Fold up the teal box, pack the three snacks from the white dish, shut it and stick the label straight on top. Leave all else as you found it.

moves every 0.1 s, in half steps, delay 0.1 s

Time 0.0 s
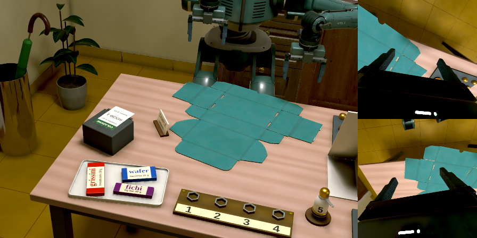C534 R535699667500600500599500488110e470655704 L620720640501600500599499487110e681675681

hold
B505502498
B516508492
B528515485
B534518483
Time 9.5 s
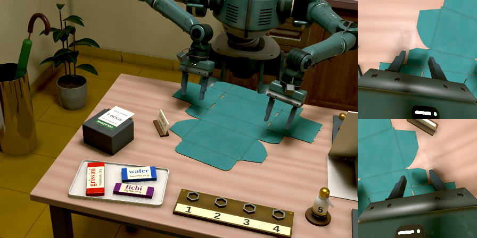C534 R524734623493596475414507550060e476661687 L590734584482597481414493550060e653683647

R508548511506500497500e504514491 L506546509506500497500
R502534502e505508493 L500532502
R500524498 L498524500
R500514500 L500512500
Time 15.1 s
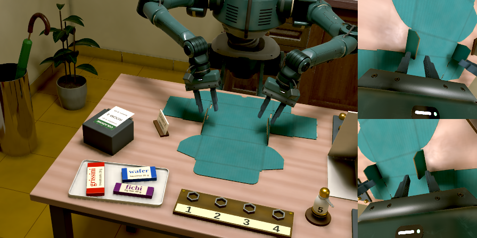C534 R535731606521595477406526522050e481668681 L586731594470595489406473522044e659682648

R485514603513498516500 L559512584504502481500e563490523
R492516605512498512500 L552516592507502484500e562494527
R496516609512498510500 L553518596507502484500
R496518609512498510500 L551518596507502484500
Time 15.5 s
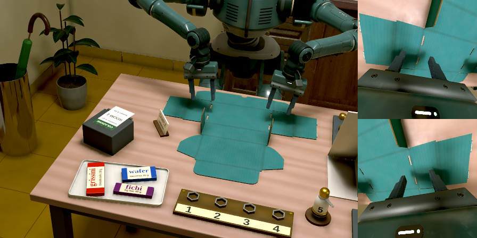C534 R533735630512598485404515523060e473664689 L598734614483598492404485522060e673680654

R497520602512498510500 L548518591508500486500
R497526590512500510500e487490517 L542526580506500487500
R498530555 L526532550
R500534522504500501500 L510536522504502497500
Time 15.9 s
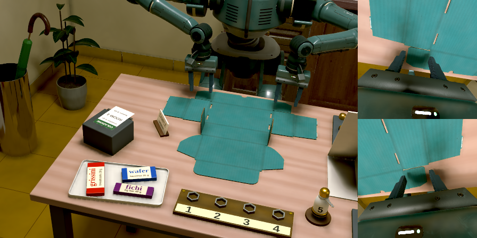C534 R532740648505600492403507523060e470663693 L607739630492600495403493522060e681681659

R503534506 L501532506
R502526500 L496524501
R500512500 L498512500
R500504500 L500504500
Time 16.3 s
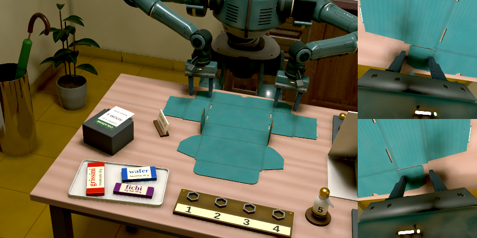C534 R533745649505600493403507523060e470665692 L607745631492600497403493523060e681684659

hold
hold
R508502499 L494502501
R516502497 L490502502
R520500496 L486500503
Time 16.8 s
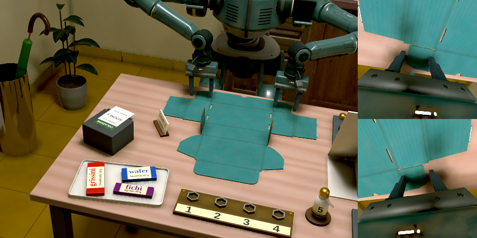C534 R534745649505600494403506523060e471665691 L606745631493600497403494523060e680684658

R519498494 L486498503
R513484495 L488486502
R513470495 L489470504
R516462497497498496500 L483464505
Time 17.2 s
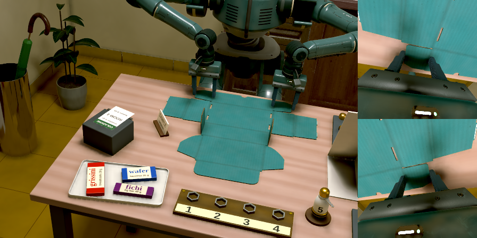C534 R536742648504600494403505523062e473664690 L605742631493600496403494522062e679682657

R520464496 L481466506
R525466493 L477468506501500504500
R521472494 L478472504
R498486500 L502486500e507490505
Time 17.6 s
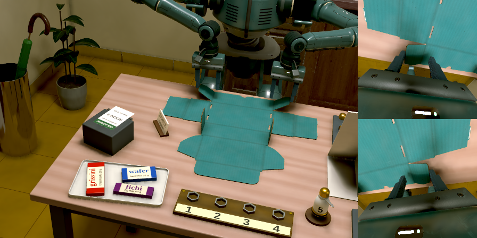C534 R539734648504600494403506522060e474660689 L602734632493600496403494523061e677680656

R472500505 L528500495e523496516
R467516506e476506523 L533516494e530506517
R476530504 L524532496
R488542502 L511544496
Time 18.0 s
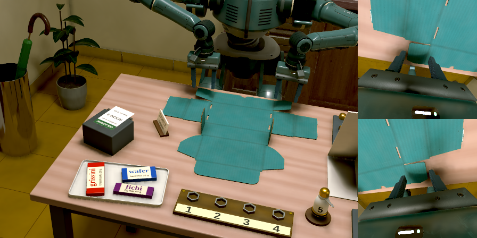C534 R533738649506600493403507522060e470662693 L607738631492600497403493523060e681680659

R500544502500500500486 L500544498500500502485
R512516498499500494500 L488516502501500506500
R521484494497500486481 L478484504502500512475
R527464493494500479500 L473462507504500522500
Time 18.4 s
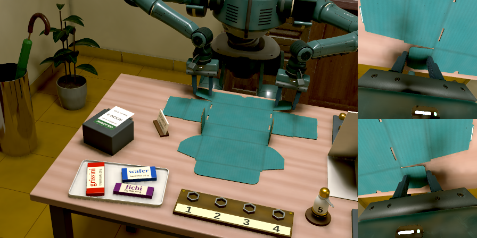C534 R535740648511599492403513523038e469665693 L606740631487599498403488522040e682683659

R541456490492500471500 L457458510506500531500
R547466489494500469500 L451468511508500531500
R553472488494500469500 L447472512508500529500
R557486487492500471500 L443484513506500529500
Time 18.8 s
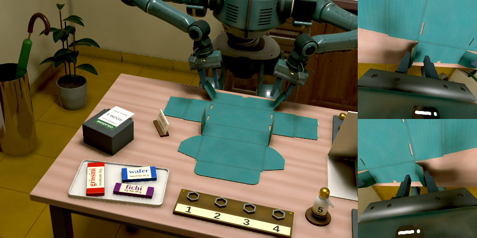C534 R546733646534593487409536521036e466667695 L594733634464593503409465521035e683684660

R556498485492500471500 L443498513506500529500
R553514488496500476500e506522487 L447514512504500524500
R545528489497500484500e516516479 L455528509503500516500
R531542494e516520479 L471540506
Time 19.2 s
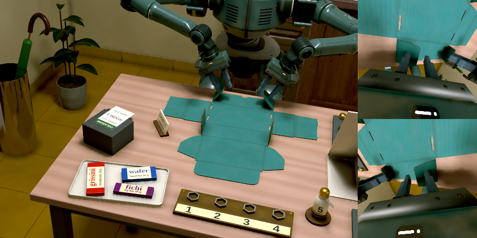C534 R557737643547587484415550520036e468671692 L584737636451587506415451520035e682689659

R516546497 L485544505e489514494
R506530499 L493530503e498506498
R498508500 L498512500
R484478503501500508500 L504492499502500498500
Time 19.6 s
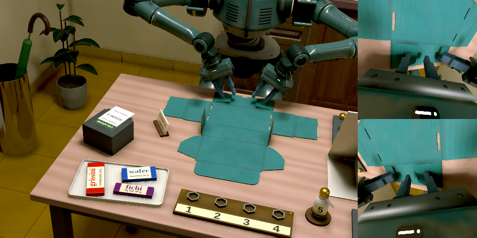C534 R558740643547587484415550519035e470673690 L583740637451587505415451520035e680690659

R471450508503500518500 L512470498501500494500
R467450508499502525500 L522458496498500488500
R471474508491504528500 L528462495497500484500
R477496506483506530500 L527468493495502485500
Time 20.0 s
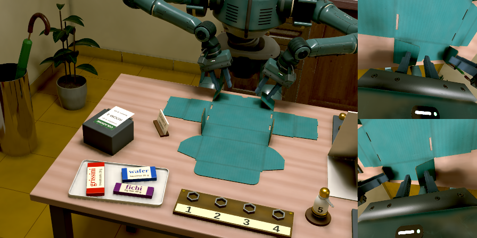C534 R551732645531593481408535520036e470664692 L587733636458591504412458520035e680685658

R481504508479506528500 L527472493491504485500
R483506507477506527500 L524472496489508486500
R483508507477506527500 L520474496487510486500
R485508507477504527500 L518474497488510488500
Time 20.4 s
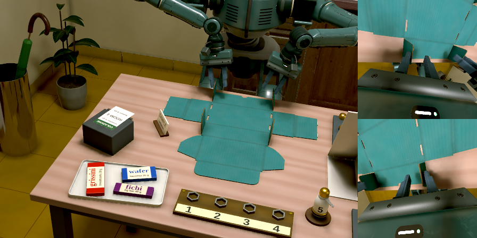C534 R547734647508592462403516520036e474658690 L592726634469595498409471529035e680680658

R487506507477504527500e539474480 L520472496488510488500
R487506507477506527500 L520472496488510488500
R487504507479506526500 L518476497488510490500
R493502503487504517500 L510486498493506493500
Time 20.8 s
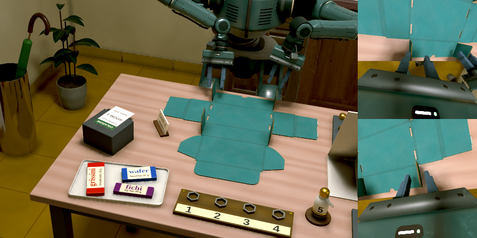C534 R544735648490585448402502522036e483654685 L596721634476597491409480537035e681676659

hold
hold
R500502500500500500465 L500500500
hold
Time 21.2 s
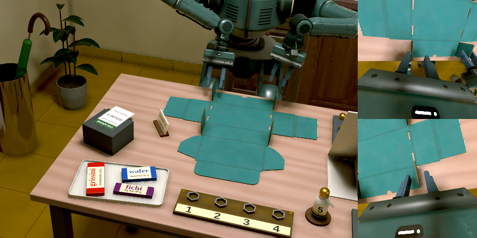C534 R544735648488584447403500523033e485653684 L596721634477597491409482538035e681676659

hold
hold
hold
hold
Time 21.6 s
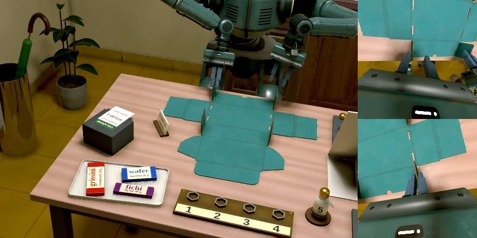C534 R544735648488584447403500522003e485653684 L596720634477597491409482538035e681676659

hold
hold
R497498496512500498500 L494498501494514499500
R497494493524500496500 L487498505487528496500
R496494491527502493500 L485498507487534496500
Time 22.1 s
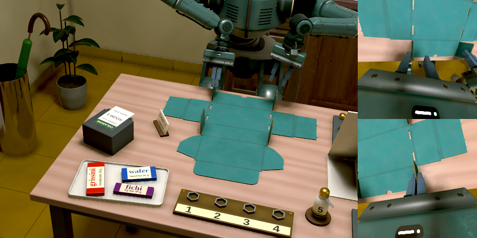C534 R544735647489587452402500522002e483653685 L596720634477597489412484545035e680676658

R498494488527502493500 L487498505487534496500e491492496
R498494488529500494500 L485498505485532497500e491492496
R496496489529500494500 L485498507485532497500e491496496
R496496489527500493500 L487498507487534496500e495498497
